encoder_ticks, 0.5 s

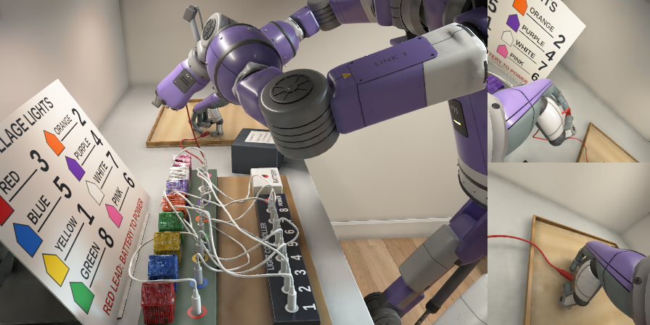R joints 103 74 -109 90 41 -43 82, 511 -485 2, 0 0 -100, 83 -56 0, 16, tips 17 25 107, 17 69 107, 6 44 74, -10 40 66. L joints 94 3 -71 86 37 -70 144, 575 -207 202, 19 -86 -47, -70 -45 55, 0, tips 18 -35 107, 19 -55 109, 7 -44 63, -10 -43 56. Torso joints 423. Base. Camera 463 772 465, -4 -92 -40, -100 5 -1
3224,2886,806,3068,2515,1562,2979,16,17,25,107,17,69,107,6,44,74,-10,40,66,3121,2087,1245,3031,2467,1254,3684,0,18,-35,107,19,-55,109,7,-44,63,-10,-43,56,423,0,0,2048

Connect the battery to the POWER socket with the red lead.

3222,2885,806,3066,2513,1564,2982,13,17,27,106,17,63,106,6,44,74,-10,41,66,3121,2087,1245,3030,2467,1254,3683,0,21,-57,93,23,-34,93,7,-44,63,-10,-43,56,423,0,0,2048
